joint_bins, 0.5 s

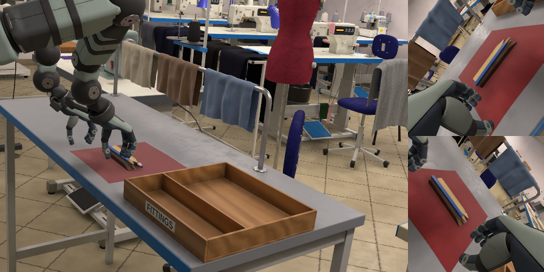R joints 115 22 46 128 52 37 3, 441 -115 889, 0 0 -100, 100 7 0, 32, tips 13 18 104, 17 61 105, 4 62 105, -10 63 102. L joints 119 4 33 124 36 37 10, 437 88 860, -1 -1 -100, -99 10 1, 37, tips 13 -14 104, 18 -64 105, 4 -63 105, -10 -63 102. Torso joints 749. Base. Camera -175 -1245 1354, 59 75 -30, 80 -60 9

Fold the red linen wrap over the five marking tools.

103 120 122 114 119 147 122 39 128 134 127 128 124 127 128 125 127 128 125 128 118 125 125 122 126 134 127 79 128 125 128 128 131 128 128 130 128 128 130 128 128 128 128 128
